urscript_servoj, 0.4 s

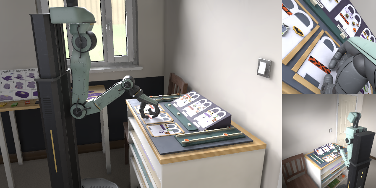R joints 2 -14 140 3 -87 -21, 441 5 11, 6 -18 -98, 96 29 0, 6, tips 22 38 128, 24 75 131, 8 52 87, -13 49 78. Torso joints 601. Base. Camera 495 -1429 619, -7 95 -30, 100 7 -2
servoj([0.0309, -0.2474, 2.4430, 0.0481, -1.5247, -0.3709])
rq_move(241)
set_thumb([0.022, 0.038, 0.128])
set_index([0.024, 0.075, 0.131])
set_middle([0.008, 0.052, 0.087])
set_ring([-0.013, 0.049, 0.078])
set_torso([0.601])
set_base([0.000, 0.000, 0.0000])

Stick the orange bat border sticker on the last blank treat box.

servoj([0.0406, -0.2444, 2.4411, 0.0534, -1.5272, -0.3795])
rq_move(242)
set_thumb([0.022, 0.039, 0.129])
set_index([0.024, 0.074, 0.131])
set_middle([0.008, 0.052, 0.088])
set_base([0.000, 0.000, 0.0001])
